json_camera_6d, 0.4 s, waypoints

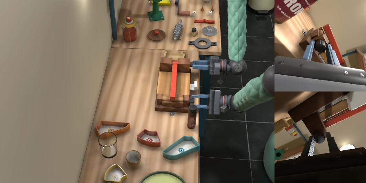R 289 -134 1970, -99 -5 10, -11 53 -84, 34. L 266 44 1848, -99 -5 10, 4 -99 -11, 34. Base. Camera 1420, -4 -70 -72
{"right": {"position": [0.289, -0.134, 1.970], "rotation": [0.013, 0.846, 0.534, -0.114, 0.531, -0.839], "gripper": 0.034}, "left": {"position": [0.266, 0.044, 1.848], "rotation": [-0.106, 0.102, -0.989, 0.042, -0.993, -0.107], "gripper": 0.034}, "base": [0.000, 0.000, 0.000]}

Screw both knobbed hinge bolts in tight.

{"right": {"position": [0.288, -0.135, 1.971], "rotation": [0.014, 0.844, 0.536, -0.114, 0.534, -0.838], "gripper": 0.034}, "left": {"position": [0.265, 0.044, 1.849], "rotation": [-0.106, 0.106, -0.989, 0.043, -0.993, -0.111], "gripper": 0.034}, "base": [0.000, 0.000, 0.000]}
